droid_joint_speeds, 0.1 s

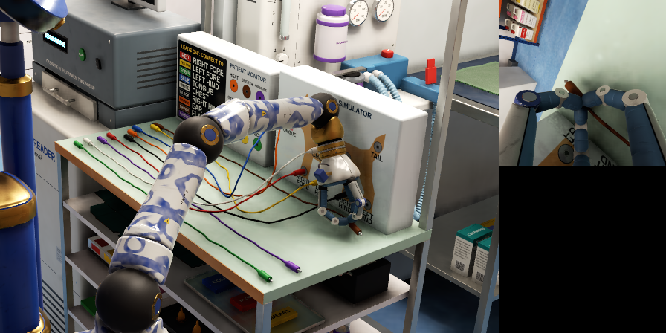R joints -37 50 -48 57 4 87 -86, 611 28 32, -3 -51 -86, 5 86 -51, 2, tips 0 -9 129, 9 2 132, -9 2 132. Torso joints 368. Base. Camera -536 -1068 842, 57 72 -40, 80 -60 5

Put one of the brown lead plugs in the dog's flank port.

[-0.15, -0.16, -0.02, 0.27, -0.13, -0.22, -0.16, 1.00, 0.000, 0.013, -0.007, -0.012, -0.010, -0.011, 0.000, 0.000, 0.000, 0.000, 0.000, 0.000, 0.00]
